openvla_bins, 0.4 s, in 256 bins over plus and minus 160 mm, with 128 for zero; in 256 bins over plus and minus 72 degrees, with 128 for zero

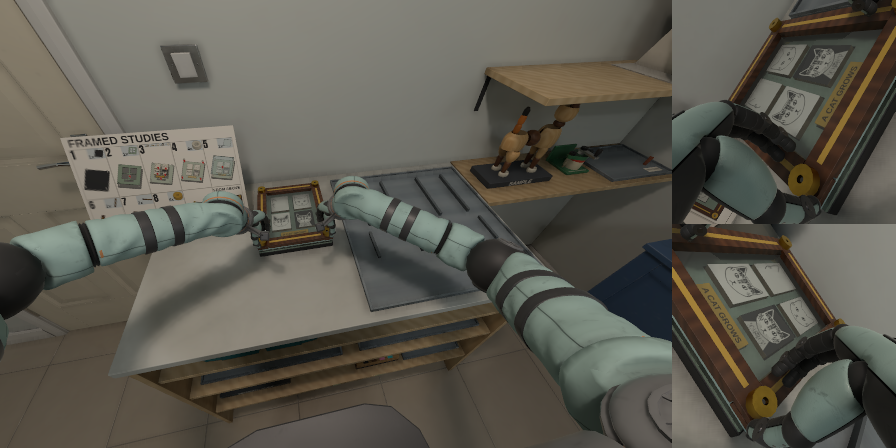R -25 10 721, -1 69 72, -46 -64 61, 40, tips 13 13 105, 20 66 106, 6 66 105. L -200 36 695, -2 69 72, -12 71 -69, 42, tips 13 -13 104, 20 -67 105, 5 -68 105. Base. Head -12 42. Camera 591, 1 -69 -72

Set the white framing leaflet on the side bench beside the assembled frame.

143 92 99 122 125 136 128 128 128 128 128 128 128 128 128 128 111 96 93 125 131 119 129 128 128 128 128 128 128 128 130 128 128 128 128 128 128
